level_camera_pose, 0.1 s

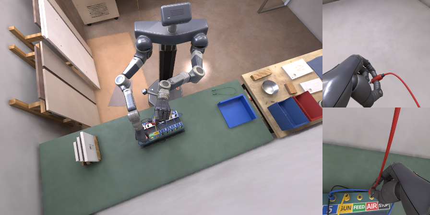R -85 1104 167, 35 94 0, -4 2 -100, 0, tips 15 39 124, 17 56 125, 6 44 69, -10 40 61, -21 39 55. L -13 687 160, -12 30 -95, -3 95 30, 1, tips 18 -35 106, 19 -56 107, 7 -45 63, -10 -43 56, -22 -42 51. Base. Camera 2131, 1 94 35, 100 -1 0
R479776292535594500496502400000t500500500i500500500m500500500r500500500l500500500 L497672290488530405497595530001t500500500i500500500m500500500r500500500l500500500 B500500500

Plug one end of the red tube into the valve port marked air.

R477778292532595500496501400000t501511496i502488496m500500498r500500498l500500498 L495676290488530405497595530000t502484491i503514492r500501499l501501500
